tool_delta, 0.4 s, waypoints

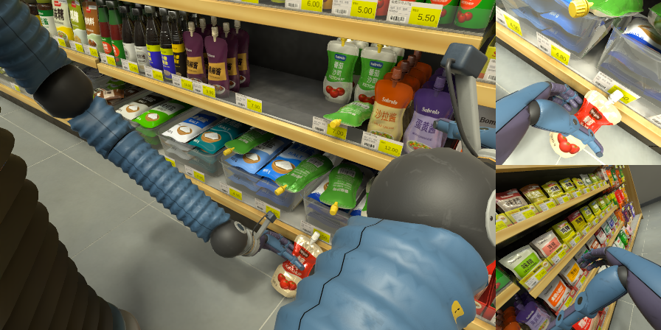R 286 209 342, 33 26 91, 94 0 -34, 116, tips 15 -27 139, 23 111 142, 6 111 142, -11 111 137. L 110 769 642, 81 56 -14, 13 -40 -91, 86, tips 15 9 142, 23 -92 142, 6 -92 142, -11 -92 138. Camera 866, -1 58 81, 100 2 0

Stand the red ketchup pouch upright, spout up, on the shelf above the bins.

R500500500500500500500 L502515522500499500499t500499499i500500500m500501500r500500500
